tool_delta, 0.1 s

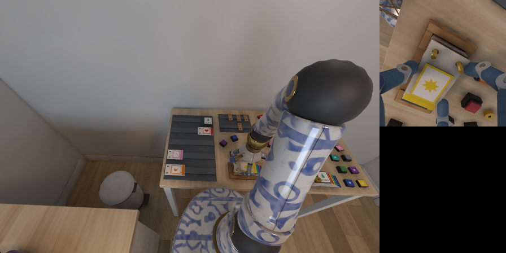R 251 692 330, 1 100 -1, 6 0 100, 68, tips 0 -45 147, 34 20 146, -35 21 146. Base. Camera 743, 0 78 62, 100 0 0

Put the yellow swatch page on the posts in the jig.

R500500507500500500484t500508499i499495499m502495499 B500500500
